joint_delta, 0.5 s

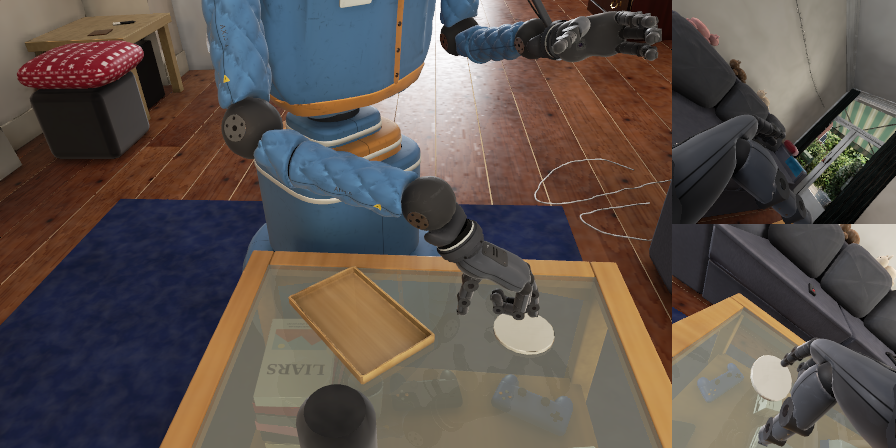R joints 37 16 -31 73 37 -49 -22, 607 -136 50, 1 1 -100, 77 64 1, 59, tips 17 -5 123, 28 97 125, 6 44 75, -13 40 67. L joints 3 15 -14 125 0 -6 94, 544 123 384, 55 -84 7, -81 -55 -22, 96, tips 17 13 122, 29 -106 124, 6 -107 125, -18 -107 121. Torso joints 152. Camera 954 -636 608, -70 45 -55, 59 81 -8

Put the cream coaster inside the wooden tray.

R558462478393548524423512t500492498i501508498m500500500r500500500
